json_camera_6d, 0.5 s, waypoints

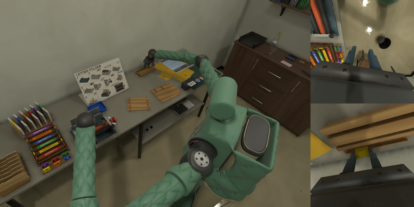R -95 -406 2046, -33 41 85, -76 42 -49, 39. L -346 228 1050, -8 69 72, 47 66 -58, 36. Base. Camera 2052, 9 -68 -72
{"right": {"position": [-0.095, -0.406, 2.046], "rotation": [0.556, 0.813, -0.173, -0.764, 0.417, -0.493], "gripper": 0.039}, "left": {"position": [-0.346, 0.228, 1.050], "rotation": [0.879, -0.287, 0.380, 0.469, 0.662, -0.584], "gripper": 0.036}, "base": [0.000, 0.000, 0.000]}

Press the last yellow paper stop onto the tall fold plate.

{"right": {"position": [-0.094, -0.423, 2.019], "rotation": [0.555, 0.814, -0.173, -0.764, 0.417, -0.493], "gripper": 0.029}, "left": {"position": [-0.346, 0.228, 1.051], "rotation": [0.879, -0.288, 0.379, 0.469, 0.663, -0.584], "gripper": 0.036}, "base": [0.000, 0.000, 0.000]}
